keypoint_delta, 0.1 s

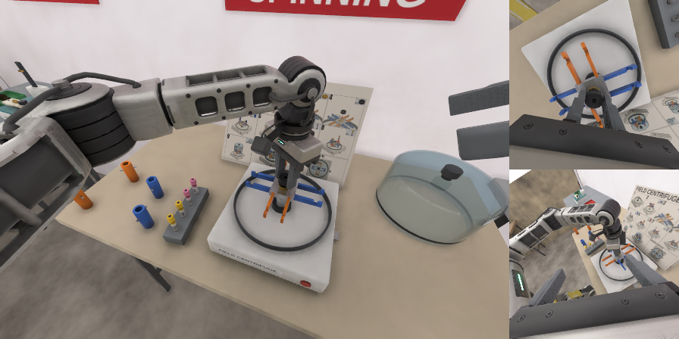R 181 85 153, -72 54 44, 60 16 79, 110. L 69 325 316, 0 100 0, -54 0 84, 30. Base. Head -1 44. Camera 486, 0 69 73, 100 0 0

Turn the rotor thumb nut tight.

R500500500 L500500501516500475483500525 B500500500 E500499
